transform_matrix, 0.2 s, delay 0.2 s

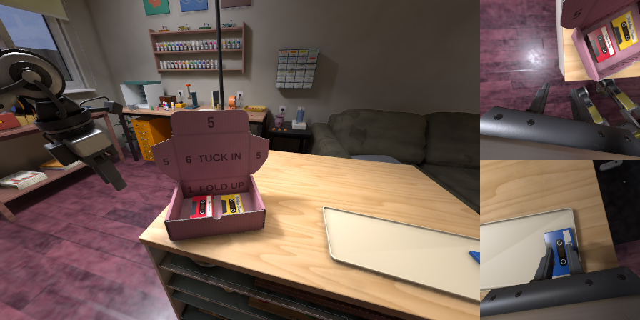R 217 -576 850, 38 -16 -91, -39 -92 0, 24. L 457 221 960, 13 -11 -99, -63 -77 0, 40. Base. Camera 130 -13 1168, 87 -13 -48, -15 -99 0
right matrix: 0.838 -0.393 0.378 0.217 -0.359 -0.919 -0.160 -0.576 0.410 -0.002 -0.912 0.850; gripper: 0.024
left matrix: 0.762 -0.634 0.130 0.457 -0.624 -0.773 -0.110 0.221 0.171 0.003 -0.985 0.960; gripper: 0.040
base: 0.000 0.000 0.000

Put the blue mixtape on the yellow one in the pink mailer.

right matrix: 0.838 -0.394 0.378 0.217 -0.361 -0.919 -0.159 -0.576 0.410 -0.003 -0.912 0.850; gripper: 0.020
